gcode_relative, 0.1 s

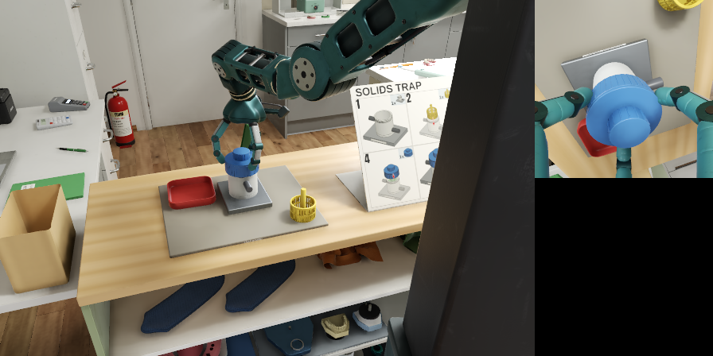R 485 337 976, -21 9 -97, -88 42 22, 76, tips 0 -47 152, 40 23 152, -39 23 152. Camera -411 241 1442, 86 3 -50, 3 -100 -2

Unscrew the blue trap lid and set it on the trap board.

G91 G1 X0.3 Y0.3 Z0.1 A0.0 B-0.1 C10.9 S61.0
